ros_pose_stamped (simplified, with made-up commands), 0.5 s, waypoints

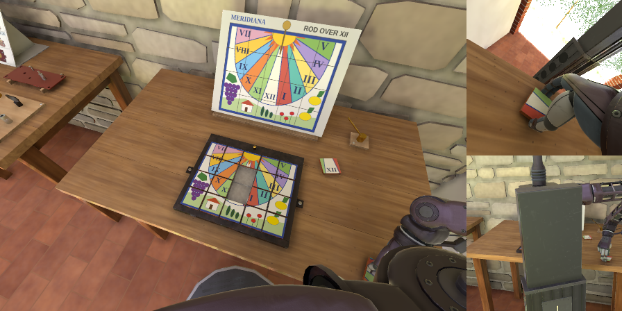R 100 -369 856, -1 0 -100, -71 70 1, 52, tips 13 7 104, 20 71 105, 5 71 105, -8 35 47, -19 35 43. Base. Camera 120 -17 1431, 55 -10 -83, -19 -98 0
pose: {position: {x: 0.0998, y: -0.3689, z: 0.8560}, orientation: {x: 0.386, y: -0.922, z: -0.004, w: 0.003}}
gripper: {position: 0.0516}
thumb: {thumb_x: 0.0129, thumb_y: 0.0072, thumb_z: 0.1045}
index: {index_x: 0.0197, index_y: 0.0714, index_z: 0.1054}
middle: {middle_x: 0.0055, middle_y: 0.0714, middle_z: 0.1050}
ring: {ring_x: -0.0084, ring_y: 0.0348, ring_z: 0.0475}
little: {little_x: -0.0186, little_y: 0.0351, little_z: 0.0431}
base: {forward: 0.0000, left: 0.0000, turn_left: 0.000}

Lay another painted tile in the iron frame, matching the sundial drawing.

pose: {position: {x: 0.1361, y: -0.3402, z: 0.9062}, orientation: {x: 0.314, y: -0.949, z: -0.003, w: 0.001}}
gripper: {position: 0.0367}
thumb: {thumb_x: 0.0127, thumb_y: 0.0159, thumb_z: 0.1038}
index: {index_x: 0.0197, index_y: 0.0664, index_z: 0.1054}
middle: {middle_x: 0.0047, middle_y: 0.0665, middle_z: 0.1050}
ring: {ring_x: -0.0084, ring_y: 0.0356, ring_z: 0.0466}
little: {little_x: -0.0178, little_y: 0.0351, little_z: 0.0434}
base: {forward: 0.0001, left: 0.0000, turn_left: 0.000}
